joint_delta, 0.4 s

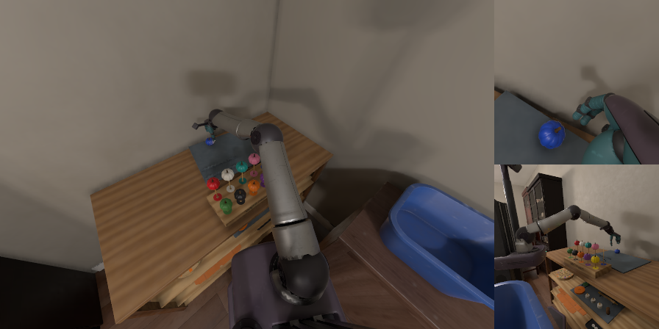R joints -5 69 32 45 -44 30 17, 804 247 121, 11 4 -99, 94 33 11, 72, tips 15 3 124, 24 90 125, 7 90 125, -10 40 66, -21 39 60. Torso joints 638. Base. Head -8 50. Camera 20 144 759, 63 -9 -77, -14 -99 0

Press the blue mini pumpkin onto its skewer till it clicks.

R449593490358500515492501t500499500i500499500m500500500r500500500l499500499 B500500500
